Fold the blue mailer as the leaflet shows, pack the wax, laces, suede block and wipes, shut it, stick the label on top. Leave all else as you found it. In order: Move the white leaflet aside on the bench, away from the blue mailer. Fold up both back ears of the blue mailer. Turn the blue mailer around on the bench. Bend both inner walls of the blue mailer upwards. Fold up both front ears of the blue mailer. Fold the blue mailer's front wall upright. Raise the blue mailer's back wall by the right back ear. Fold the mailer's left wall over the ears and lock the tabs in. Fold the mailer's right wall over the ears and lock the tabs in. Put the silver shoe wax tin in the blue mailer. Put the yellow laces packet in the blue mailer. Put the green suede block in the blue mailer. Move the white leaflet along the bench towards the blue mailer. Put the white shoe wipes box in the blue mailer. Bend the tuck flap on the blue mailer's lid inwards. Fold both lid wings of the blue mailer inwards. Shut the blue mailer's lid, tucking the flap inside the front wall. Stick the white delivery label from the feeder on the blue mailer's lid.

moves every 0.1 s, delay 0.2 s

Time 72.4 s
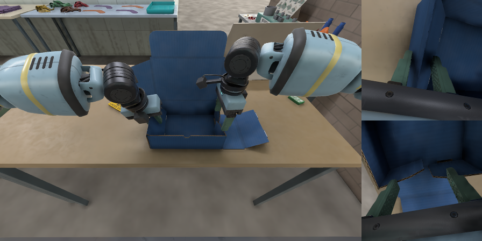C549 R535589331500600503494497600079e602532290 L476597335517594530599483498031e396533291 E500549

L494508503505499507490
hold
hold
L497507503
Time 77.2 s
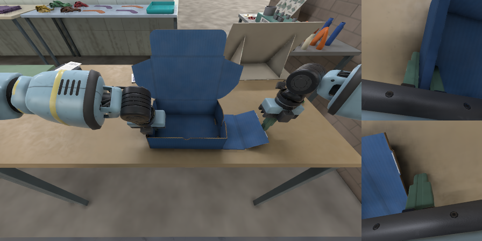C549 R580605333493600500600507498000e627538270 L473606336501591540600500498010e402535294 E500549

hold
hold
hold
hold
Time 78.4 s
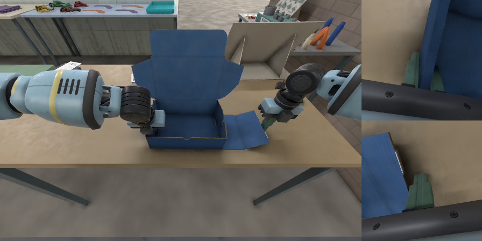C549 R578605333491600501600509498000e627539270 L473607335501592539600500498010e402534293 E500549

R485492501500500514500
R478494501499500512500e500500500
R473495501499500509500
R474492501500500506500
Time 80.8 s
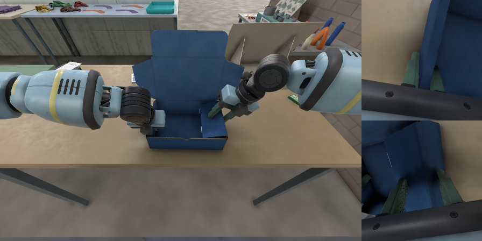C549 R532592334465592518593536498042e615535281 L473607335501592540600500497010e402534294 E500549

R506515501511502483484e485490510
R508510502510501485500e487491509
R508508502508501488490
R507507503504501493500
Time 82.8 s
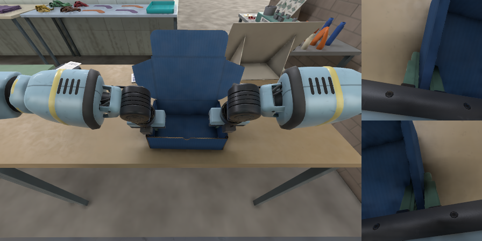C549 R537602334501590543600500498009e606531287 L473606335501592540600500497010e402534293 E500549

R502514501
R502517501
R502520501
R502520500
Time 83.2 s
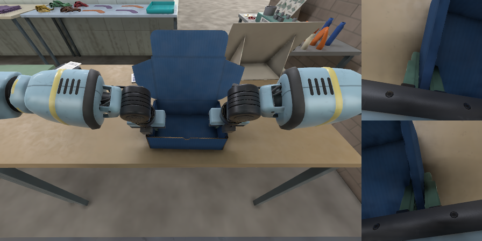C549 R537603334502590543600499497009e606532287 L473606335501592540600500497010e402534294 E500549

R502522500
R502523500
R502524500
hold
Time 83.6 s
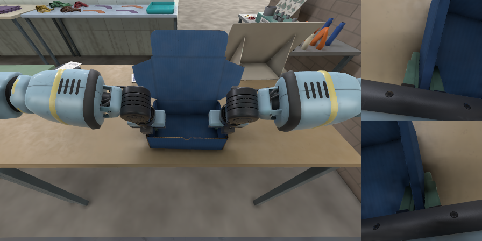C549 R537604335502590544600499497010e606533288 L473606336501592540600500497010e402534294 E500549

R502522501
hold
hold
R502517501500499500508 L501510502503499500508
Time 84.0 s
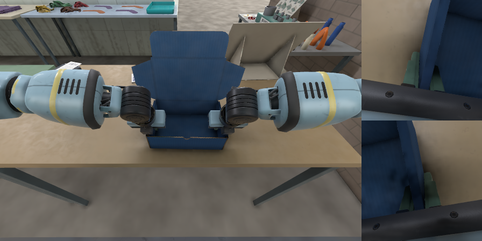C549 R537605334501591542600500497010e606534288 L473606336501592540600500497010e402534294 E500549

R502515502e501503500 L503512502
R502516502 L502515502
R502518503 L502518502
hold
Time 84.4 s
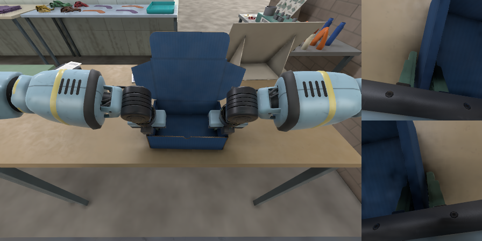C549 R537605334501591540600500497018e606533288 L474606336501591540600500498018e402534294 E500549

R503518503
R503518503
hold
hold
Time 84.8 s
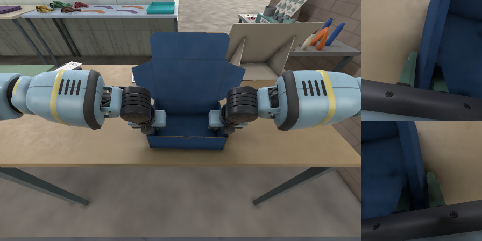C549 R536606334500592540600501498018e606533288 L474607336503592540600498497018e402535294 E500549

R504507503503500499506 L500507502503499502506
R504496503 L500496502
R503482504504500499500 L500481503e501486499
R501468503 L500468502
R500459501 L499460500
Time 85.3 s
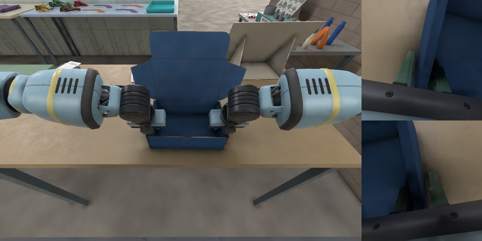C549 R537604333500592540600500498024e606532286 L474605335502592540600499497024e401534293 E500549

R500459500e502479494 L499460500501500501500
R500466501e501482495 L500466501
R500476500e501487496 L500476500
R500488500 L500487500
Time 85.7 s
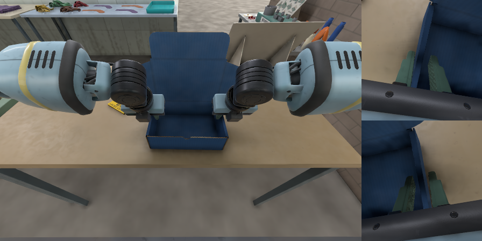C549 R537587334501591542600500498024e608525284 L474588335501591542600500498024e401526291 E500549

hold
hold
hold
hold
hold
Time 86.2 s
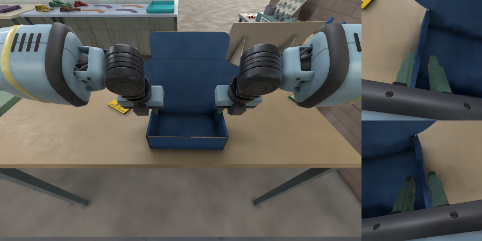C549 R537583334501591542600500498024e608521283 L474584335501591542600500498024e400523290 E500549

R500501499
R500501498 L500502500
hold
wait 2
R500499500 L500499500
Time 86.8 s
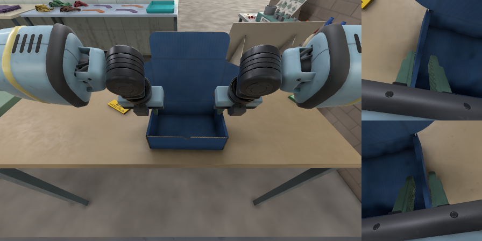C549 R537583333501591542600500498024e608521283 L474584335501591542600500498024e400523291 E500549

R500494500e502508501 L500494501e498505501
R500487500501500500500e504511501 L500487501e497509501
R501481501e503508501 L500481501501500500500e497508500
R501476500e501502500 L499475500e499502499
R500471500e500496499 L499470501e500496498
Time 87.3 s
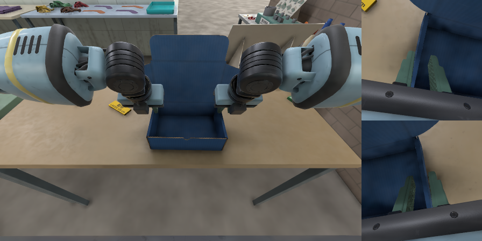C549 R537582334501590543600500498024e609526284 L474583336501591542600500498024e400527292 E500549

R500477500e499493499 L500477500e501494498
R500482500501500500500e498493498 L500482500501500500500e501493498
R500483500e498492498 L500483500e501491497
R500481500e498490497 L500481500e501490496
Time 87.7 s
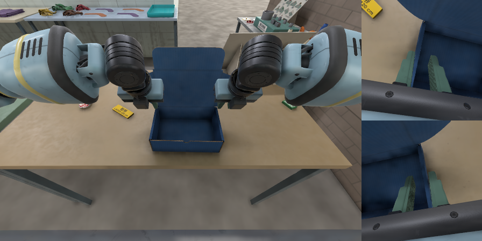C549 R537580337501590543600500498024e609534287 L474581339501590543600500498024e400536294 E500549

R500480500e497488496 L500479500e502489496
R500480500e497487495 L500479500e503487495
R500480500e497486495 L500480500e503486494
R500480500e496487494 L501480500501500500500e503487493
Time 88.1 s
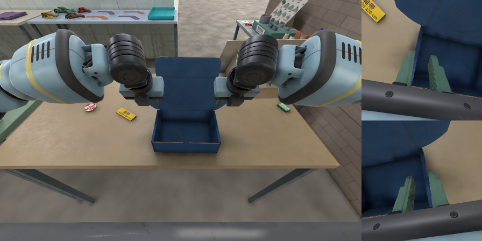C549 R537581342500590544600500498024e609540290 L474581344501590544600500498024e400541297 E500549

R500479500501500500500e496487493 L500479500e504487492
R500480500e495487492 L500479500e504487491
R500481499e494488491 L500482500e505488490
R501484500e493491490 L500484500499500500500e506491488
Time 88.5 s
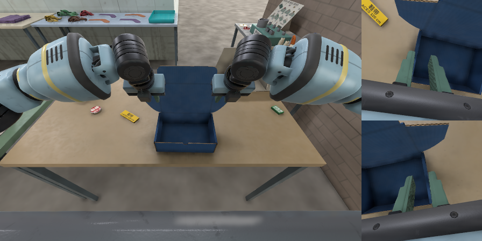C549 R537582348500590545600500498024e607545294 L474583350501589545600500498024e402546301 E500549

R501489500499500500500e492494488 L500489500e507494486
R500497500498500500500e491499489 L500497500499500500500e508500486
R500504500498500500500e493508494 L500504500498500500500e506509492
R500507500e496510499 L500506500
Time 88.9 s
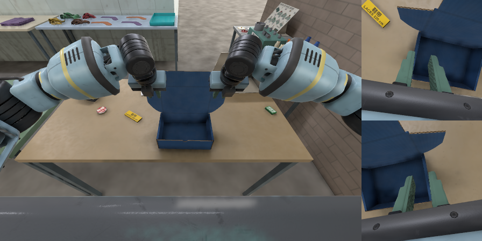C549 R537586359500590544600500498024e605551300 L474587361501590544600500498024e404552306 E500549

hold
L500495501
hold
R502499498500500500540 L498500499500500500540
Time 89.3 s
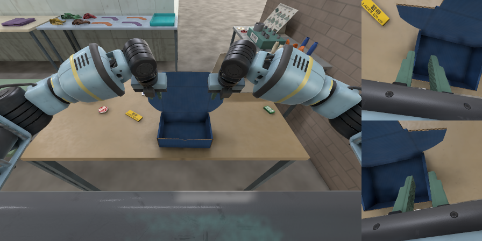C549 R537590361500591542600500498024e603555300 L474590363501591542600500498024e406556306 E500549

R510503490499500499540 L488503499500500500540
R520507479497500500537 L475508498499500500540
R531511465496500500500 L461514496498500500540
R540514456495500500500 L450518494498499500527
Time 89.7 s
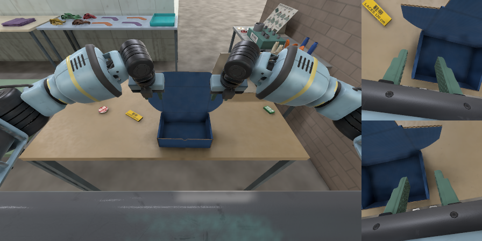C549 R540591358501591541600500498049e605555299 L471592363501591542600500498054e404556305 E500549

R544516452494500500500 L444520494498499500500
R545517451494499500500 L442521495498500500500
R545518451494499500500 L441521495498500500500e462502468
R543517454494500500500 L441522494497500500500e465499468
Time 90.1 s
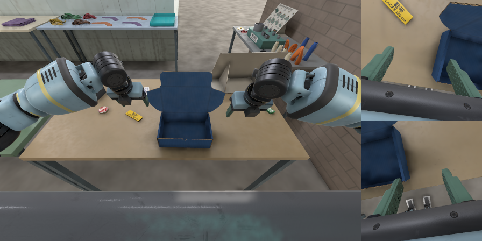C549 R557597339501594534600500499064e621558286 L449600361501592539600500498088e389560296 E500549

R534513463495500500500 L442521494497500500500
R524509474496500499500 L442522495497499500500
R513504486 L441521496498499500500
L441523495498500500500
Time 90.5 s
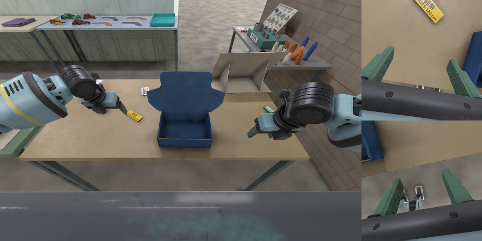C549 R573603322500596528600500499064e636556265 L424609358501594535600500498088e374561283 E500549

L441522495498500500500
L442522494497499500500
L442522495e490496482
L442522495498499500500
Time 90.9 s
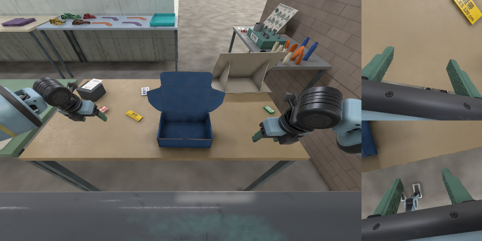C549 R575604319501596526600499499064e638555261 L399619356501595531600499499088e366561270 E500549

L443520495498500500500
L447521494497500500500
L458515496
L471510498
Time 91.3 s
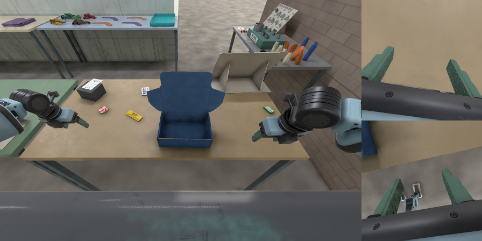C549 R575604320501597526600499499064e638555261 L374628354501596528600499499088e362560264 E500549

L485505499500500501500
hold
L500500500
hold
